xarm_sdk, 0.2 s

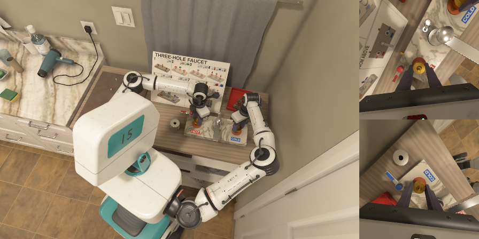R 571 -216 74, 0 0 -100, -90 45 0, 38. L 489 -11 75, 0 0 -100, -49 -87 0, 38. Base. Camera -54 -275 1115, 41 29 -86, 56 -83 -1
right.set_servo_cartesian([571.3, -215.9, 74.3, -180.0, 0.1, -116.5])
right.set_gripper_position(254)
left.set_servo_cartesian([489.3, -11.1, 74.8, -179.9, 0.1, -29.2])
left.set_gripper_position(254)
base.move(0.0, 0.0, 0.0)

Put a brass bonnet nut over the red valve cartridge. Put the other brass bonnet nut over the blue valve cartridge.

right.set_servo_cartesian([571.6, -215.9, 74.4, -180.0, 0.0, -116.5])
right.set_gripper_position(188)
left.set_servo_cartesian([489.3, -11.2, 74.0, -179.9, 0.1, -29.3])
left.set_gripper_position(189)
